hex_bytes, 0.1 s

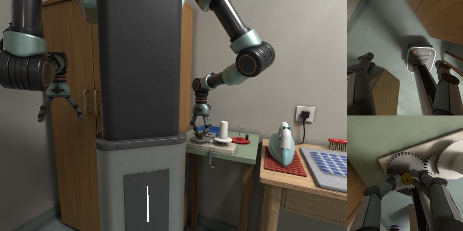R 136 247 936, 0 100 0, 76 0 -65, 19, tips 0 -17 146, 12 18 147, -12 20 147. L -475 156 801, 0 100 0, 94 0 34, 126, tips 0 75 145, 12 -74 147, -12 -74 147. Base. Camera 315, 0 17 99, 100 -2 0

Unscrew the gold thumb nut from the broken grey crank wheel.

7FE8058047FE7FE5A7F9F80080F7FB800800800800800800800800800800800800000800800800800800800800800800800800800
